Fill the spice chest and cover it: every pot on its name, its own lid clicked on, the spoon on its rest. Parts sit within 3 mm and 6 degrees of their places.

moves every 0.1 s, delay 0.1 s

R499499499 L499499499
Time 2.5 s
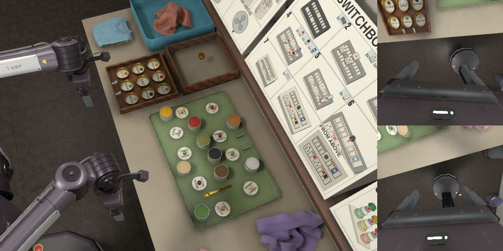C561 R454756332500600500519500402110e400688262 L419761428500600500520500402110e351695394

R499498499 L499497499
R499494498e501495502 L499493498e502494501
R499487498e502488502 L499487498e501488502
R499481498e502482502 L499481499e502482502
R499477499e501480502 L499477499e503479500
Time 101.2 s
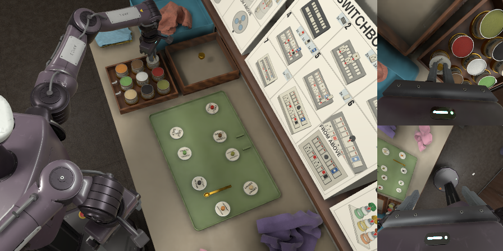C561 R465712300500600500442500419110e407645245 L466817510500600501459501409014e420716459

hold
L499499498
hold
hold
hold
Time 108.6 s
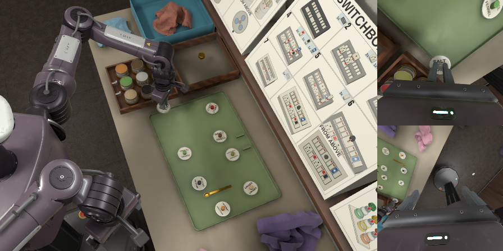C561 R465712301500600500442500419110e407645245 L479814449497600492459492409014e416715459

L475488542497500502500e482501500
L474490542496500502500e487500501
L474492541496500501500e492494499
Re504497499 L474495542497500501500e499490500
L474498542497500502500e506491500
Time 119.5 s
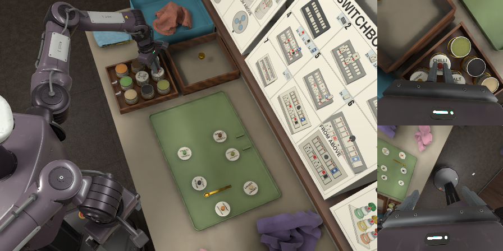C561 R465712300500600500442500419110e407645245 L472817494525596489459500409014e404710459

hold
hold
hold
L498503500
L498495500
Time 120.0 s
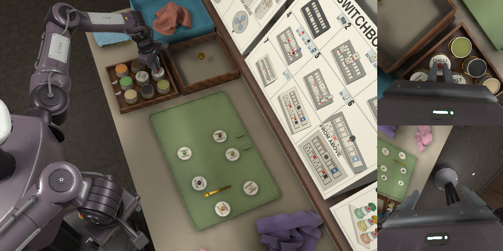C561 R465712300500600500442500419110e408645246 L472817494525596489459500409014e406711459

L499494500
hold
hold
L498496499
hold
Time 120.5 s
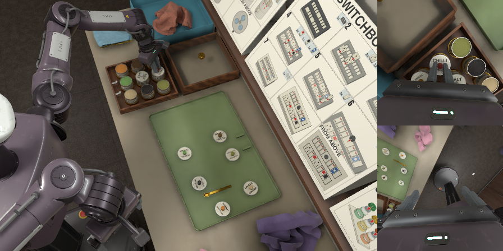C561 R465712301500600500442500419110e407645245 L472816494524597489459500409014e405710459

L499499500500500500517
L499501500
L499503499
L498503499
hold
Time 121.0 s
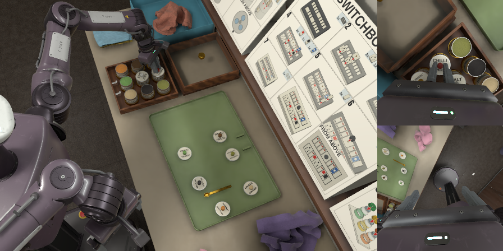C561 R465712301500600500442500419110e407645245 L472817494524596489459500409022e405710459

hold
L499497499
L500485497501500501500
L501473493
L505472478501500502500
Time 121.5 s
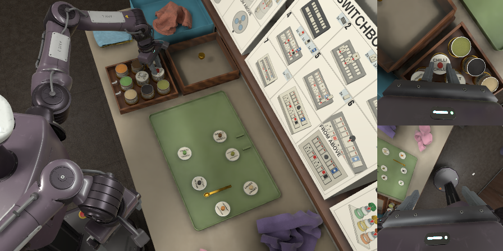C561 R465712301500600499442500419110e407645245 L472815494523597490459500409031e404710459

L510478462501500503500
L514487453502500504500e498503500
L516495450502500504500
L516499449501500503500
L515500449501500504500
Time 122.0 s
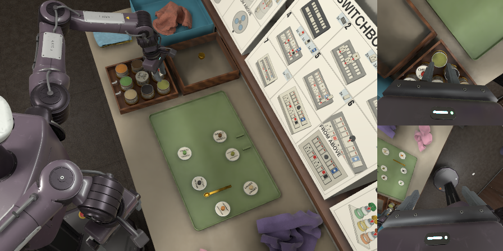C561 R465712300500600500442500419110e407645245 L478805474518598493459501409031e400709459

L515500450501500504500
L515500449501500503500
L515500448501500503500
L515500449502500504500
L515502450502501504500
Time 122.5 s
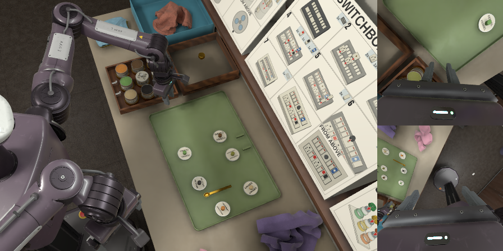C561 R465712301500600499442500419110e407645245 L486806449512599495459500409031e411711459

L515505450501501503500
L514509450501500503500
L514513451502500504500
L514516452502500504500e547515483
L513517454501500503500e546511479
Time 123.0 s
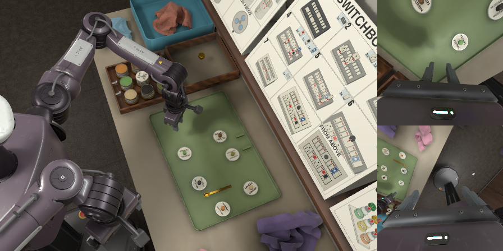C561 R465712301500600499442500419110e407645245 L496810419504600498459500409031e433718455

L511517462501500502500e537510480
L508516471e526513483
L503510484500500501500e515510489
L500502495e506502496
hold
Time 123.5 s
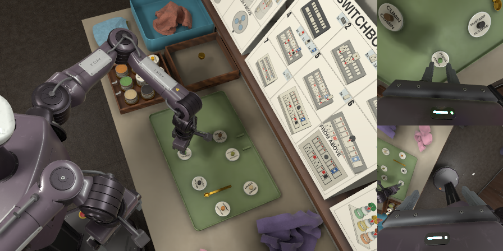C561 R466712300500600500442500419110e407645245 L502819401500600500459500409031e450724446

hold
L500511499
L500522499
L499522500
L499515500
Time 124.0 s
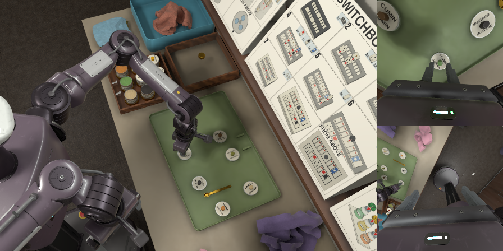C561 R465712300500600500442500419110e407645245 L502824401500600500459500409031e451726446

L498508499
hold
hold
hold
L500499499500500499470
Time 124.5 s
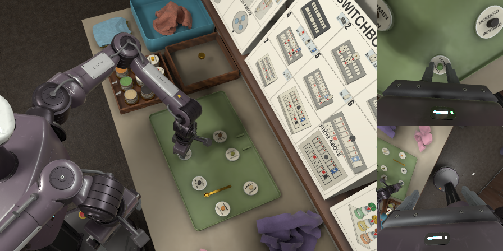C561 R465712301500600500442500419110e407645245 L502829401500600500459500409031e452727445

hold
hold
hold
hold
hold
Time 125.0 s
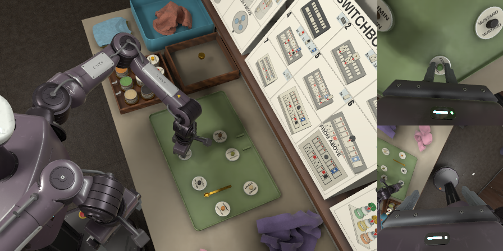C561 R465712301500600500442500419110e407645245 L502829401500600500459500409024e451727445

L498497501
L493489507500500501500
L487481515499500501500
L478480525498500501500
L470483535497500501500
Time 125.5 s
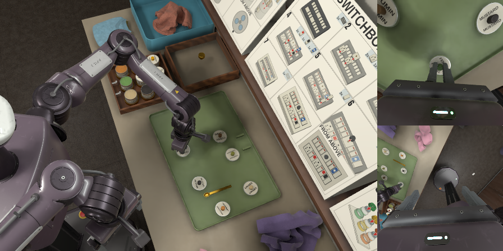C561 R466712300500600500442500419110e407645245 L500824405500600499459499409014e447725448

L468486539497500501500
L468488539497500501500
L468489539497500502500
L468490539498500502500
L468491539498500502500
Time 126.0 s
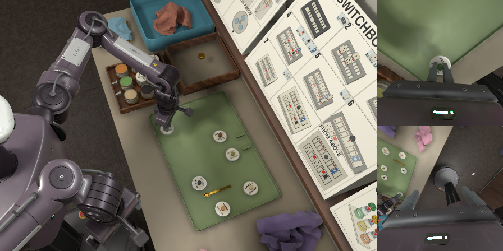C561 R465712301500600500442500419110e407645245 L483817426497600494459493409014e424716458

L468491540497500501500
L468491540497500501500
L467491540497500502500e471491499
L467492540497500502500
L468493540498500501500
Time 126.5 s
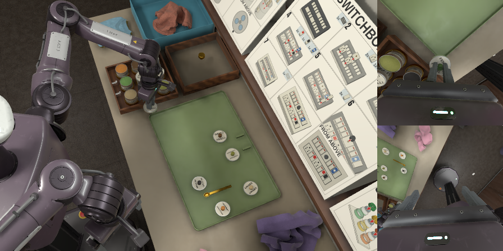C561 R465712301500600500442500419110e407645245 L467813446495599489459488410014e404709459

L468494540498500501500
L468495539497500502500
L467497540
L468499539498500501500
L473503533498500501500
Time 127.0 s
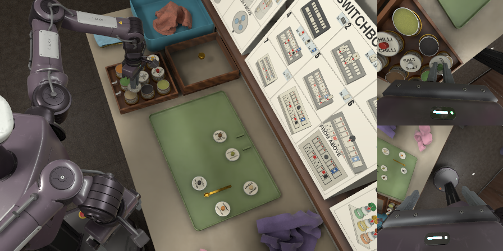C561 R465712301500600500442500419110e407645245 L450810469492598483459481410014e395704457

L480506525
L488504513
hold
L499499499
Le501506501
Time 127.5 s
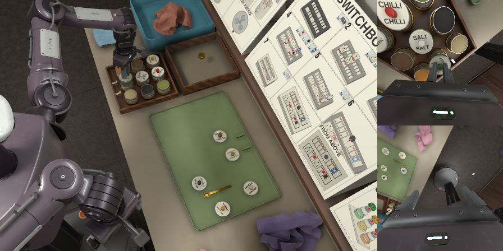C561 R465712301500600499442500419110e407645245 L439812483491598481460479411014e395703457

hold
hold
L499507499
L500513498
L498509495503500499500
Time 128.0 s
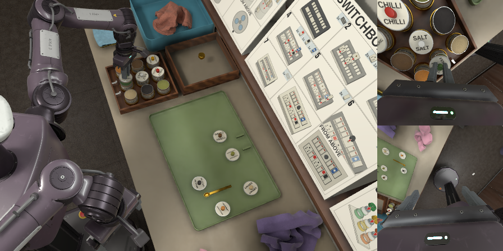C561 R465712301500600500442500419110e408645245 L439814482491598481460479411014e395704458

L497503493507500497500
L496501494512500494500
L498503497514500493500
L499509499509500495500
L500514501
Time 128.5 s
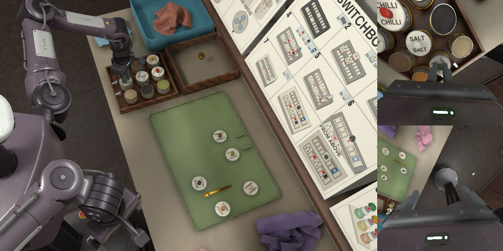C561 R465712300500600500442500419110e407645245 L439817481498600497459497409014e387702455

L500513501
hold
hold
hold
L499503500
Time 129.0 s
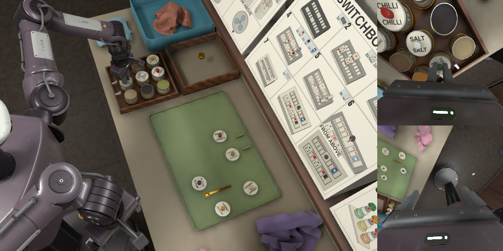C561 R465712300500600500442500419110e408644245 L439818481500600500459500409014e387702455

L499495500
L500494500
L499495499
hold
hold
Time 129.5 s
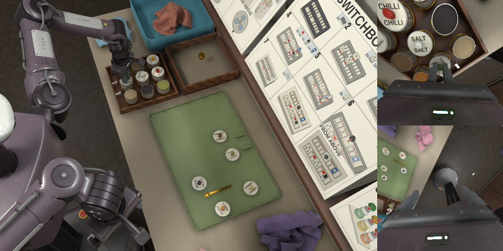C561 R466712301500600499442499419110e408645245 L439817481499600499459499409014e387701455

hold
hold
hold
L499499500
hold
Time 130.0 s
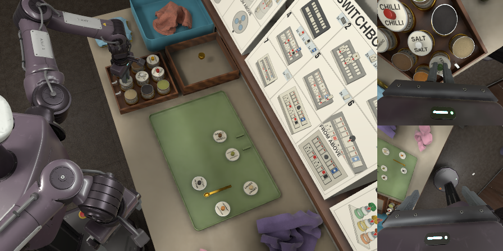C561 R465712301500600499442500419110e408645245 L439817481500600500459500409014e386701455

hold
L499499499
hold
L499501499500500500517
L499503499
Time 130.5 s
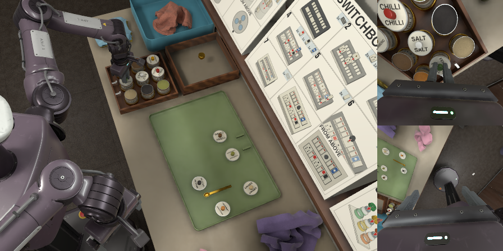C561 R465712301500600500442500419110e408645245 L439817481500600500459500409014e386701455

L499503499
hold
hold
hold
L508493494
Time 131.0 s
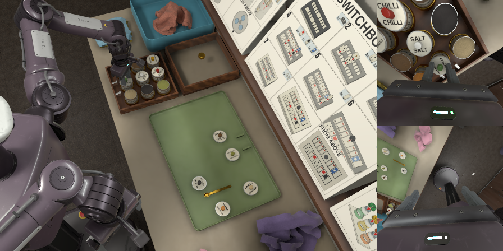C561 R465712300500600500442500419110e408645245 L439818481500600500459500409031e387702455

L520487487
L531488479
L539493474e521513507
L543496472
L544497473
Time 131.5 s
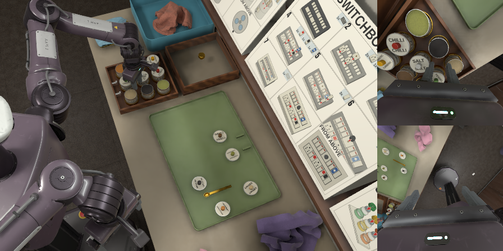C561 R465712300500600500442500419110e408645245 L452814473500600500459500409031e392704457

L543498473
L542498472
L542499472
L543499472
L543499472
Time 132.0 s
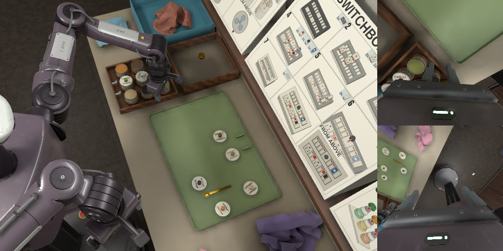C561 R465712301500600500442500419110e407645245 L479813457500600500459500409031e410711459

L543499473
L543500473
L543500472
L542501472
L542501472e544509480
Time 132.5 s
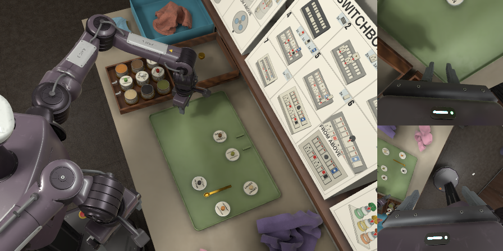C561 R465712301500600499442500419110e407645245 L501814444500600500459499409031e433719455

L542502472
L544502472
L542504473
L541505474
L534508477
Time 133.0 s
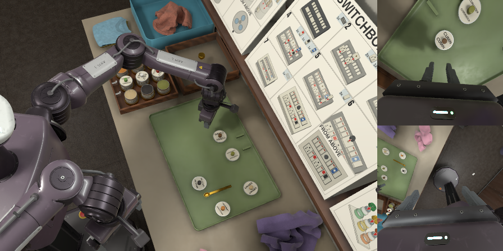C561 R466712300500600500442500419110e407645245 L528816427499600499459499409031e457724441

L526509482
L513505491
hold
L498499500
hold
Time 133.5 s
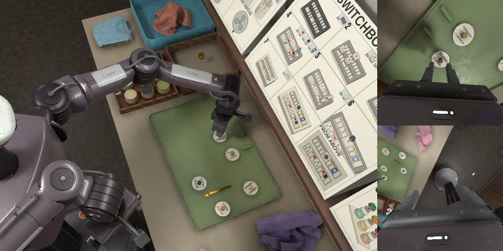C561 R465712300500600500442500419110e407645245 L538819421500600500459500409031e468727429

hold
hold
L499498498
L499498497
hold
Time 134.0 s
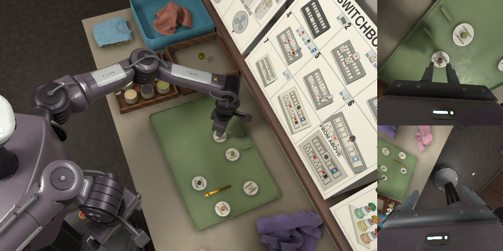C561 R466712300500600500442500419110e407645245 L538819421500600500459500409031e468727429

hold
hold
L498511499
L498522499
L498522499
L499514500
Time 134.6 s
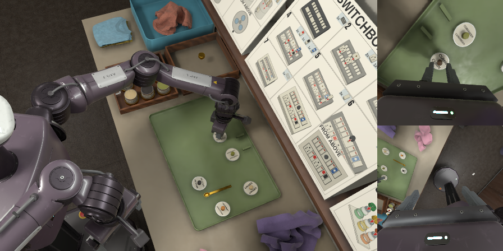C561 R465712301500600500442500419110e407645245 L537823421500600500459500409031e469729427

L499506499
L498501499
hold
hold
hold
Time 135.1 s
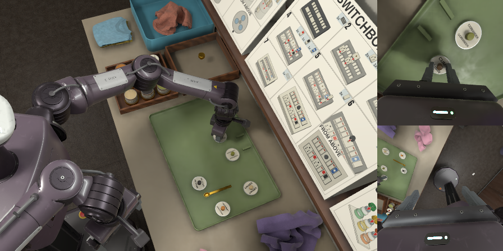C561 R465712301500600500442500419110e407645245 L538829421500600500459500409031e469731426

hold
L498498500
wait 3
L498499499500499500470
hold
hold
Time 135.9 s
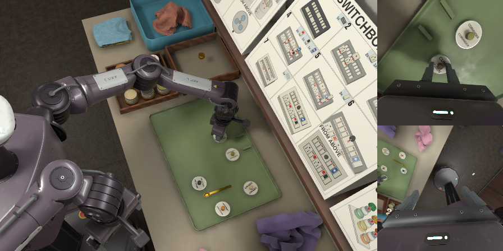C561 R465712301500600500442500419110e407645245 L537828421500600500459500409031e469731426

hold
hold
hold
L496493502
L490483507
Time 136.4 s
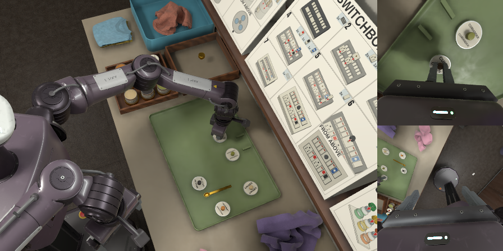C561 R465712301500600500442500419110e407645245 L537828421500600500459499409013e469731426

L481477516499500500500e484486525
L470479526498500501500e476485531
L464482532497500501500
L463486534
L463488534498500501500
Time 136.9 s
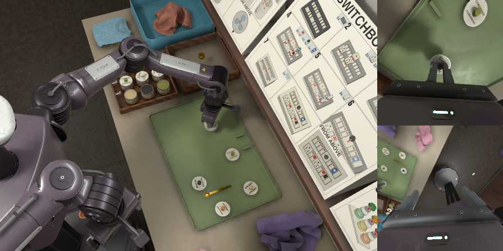C561 R465712301500600500442500419110e407645245 L528820430499600498459498409013e457725441

L463490533497501502500
L463491533497500502500
L463491534498500501500
L462491535498500501500
L462492534498500501500
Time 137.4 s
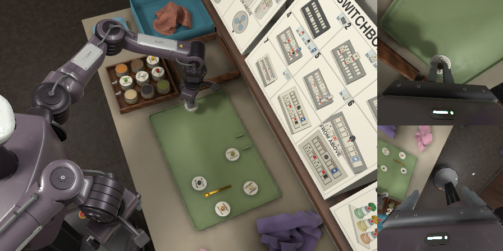C561 R465712300500600500442500419110e407645245 L508814449497600493459493409013e438720453

L463492534498500501500
L463492534498500501500
L463493534498500501500
L463494534498500502500
L462494534498500502500
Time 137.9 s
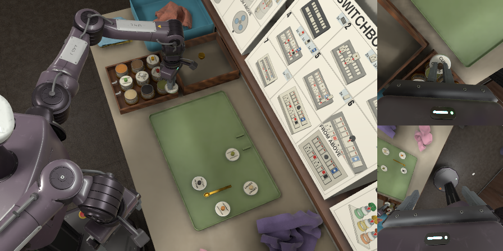C561 R465712301500600500442500419110e407645245 L486810471495599489459488410013e423715458

L462495534498500501500
L462496535498500501500
L462497535498500501500
L462498534498500501500
L463500534498500501500
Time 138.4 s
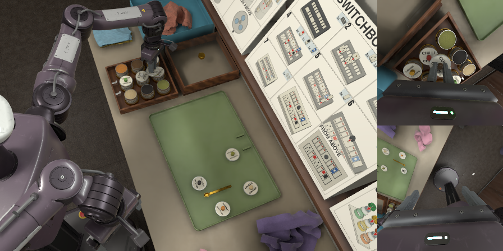C561 R465712301500600500442500419110e407645245 L467808488493599485459483410013e416713459

L466504531498500501500
L473509524499500501500
L482509515
hold
L498499500
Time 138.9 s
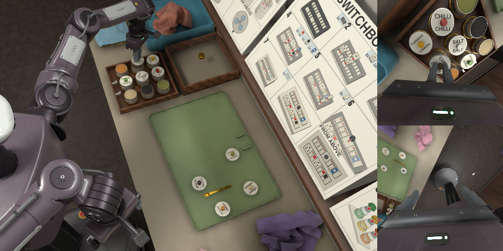C561 R465712301500600500442500419110e407645245 L450811505491598481460479411013e420715459

hold
hold
L499507498
L498514498
L495511496503500499500
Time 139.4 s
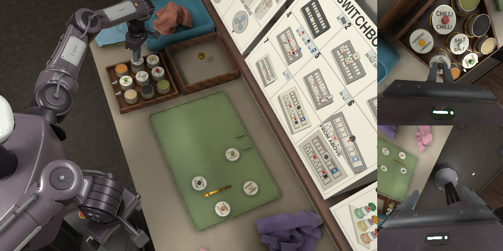C561 R465712300500600500442500419110e407645245 L449813506491598481460479411013e421716459

L495503493507500497500
L496500494512500494500e458481502
L498503496514500493500e460486500
L499509498510500495500
L500513500
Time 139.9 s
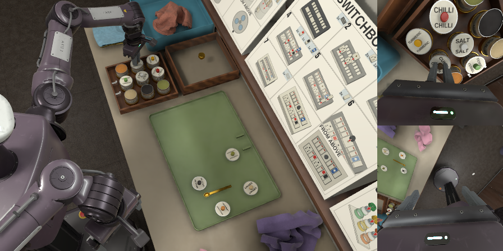C561 R465712300500600500442500419110e407645245 L448817504498600497459497409014e405708459

L499513500
L499511500499500501500
hold
hold
L498502500
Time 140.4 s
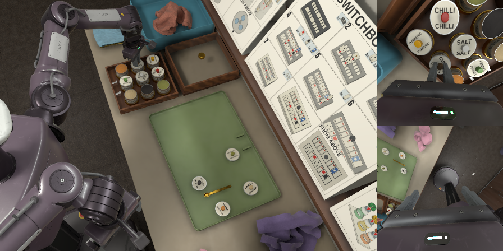C561 R465712300500600500442500419110e408644245 L449818504500600500459500409014e405709459

L498495500
L498493500
hold
hold
hold
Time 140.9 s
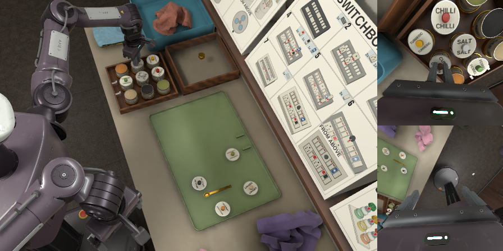C561 R466712301500600499442499419110e407645245 L449817505500600499459499409014e403708459

hold
hold
L499502499500500500516
L499504499500500500500
hold
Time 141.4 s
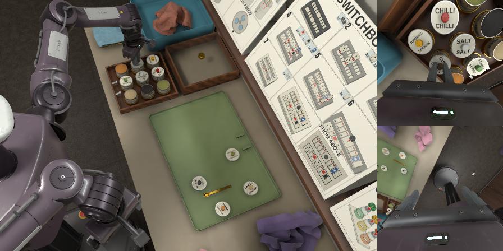C561 R465712301500600500442500419110e407645245 L449817504500600500459500409014e403708459

L499500499
hold
hold
hold
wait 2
L499499499
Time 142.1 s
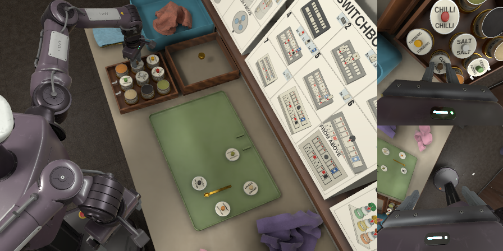C561 R465712301500600500442500419110e407645245 L449818504500600500459500409030e404708459

L499497499
L500485498
L504474494500500499500
L515477481499500498500
L528486468499500498500
L535494462499500498500
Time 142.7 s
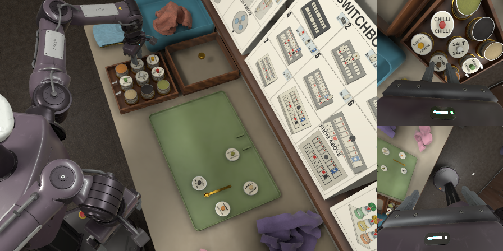C561 R465712301500600499442500419110e407645245 L452810501501600499459500409030e400706459

L536498462499500497500
L536499462498500497500
L535499462498500497500
L534499461
L534499461499500498500
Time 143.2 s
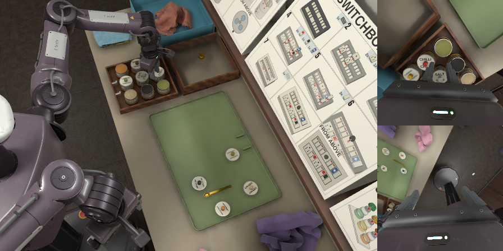C561 R466712301500600499442500419110e408645245 L472809480506600497459500409030e404708459

L536499461499500497500
L536499462499500497500
L535499462499500497500
L535499462499500497500
L535499462499500497500
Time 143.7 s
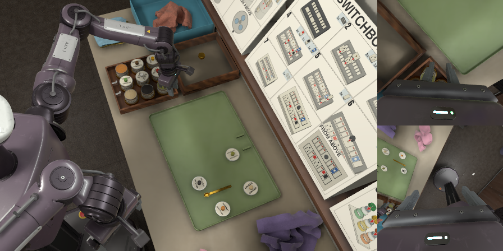C561 R465712300500600500442500419110e407645245 L492809459510599495459500409030e416712459

L535499461499500497500
L535499462499500497500
L535499462499500498500
L535499461498500498500e534508488
L535499462499500497500e534506486
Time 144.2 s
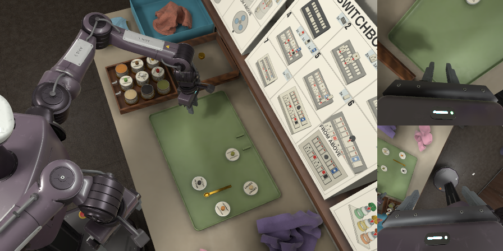C561 R465712301500600499442500419110e407645245 L512809439515599493459500409030e432718456

L535499462499500497500
L534500462499500497500
L535501462499500497500
L535504462499500497500
L534508462499500497500
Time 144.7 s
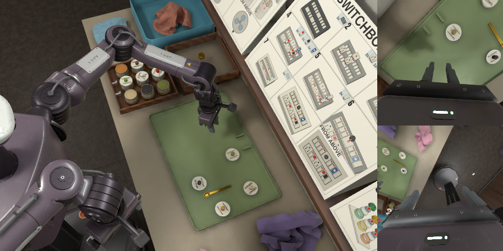C561 R465712301500600500442500419110e407645245 L532810418520598491459500409030e451722446

L532512464499500497500
L525516471
L516518481500500498500
L508511490
hold
